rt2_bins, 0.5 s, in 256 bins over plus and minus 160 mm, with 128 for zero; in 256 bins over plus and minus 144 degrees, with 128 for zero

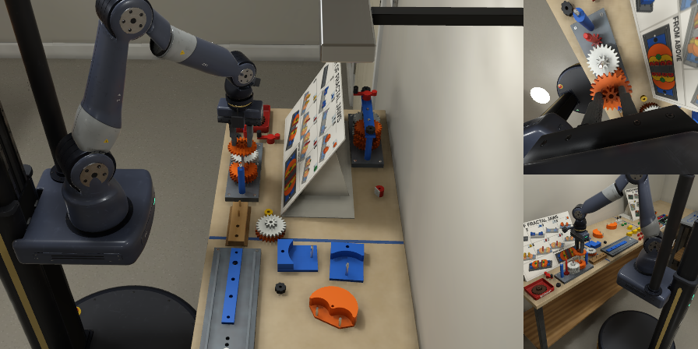R 402 218 945, 0 0 -100, 99 -11 0, 30. Base. Camera 527 -1120 2022, -4 75 -67, 100 4 -2

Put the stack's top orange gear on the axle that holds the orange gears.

0 128 128 121 128 128 128 208 128 128 128
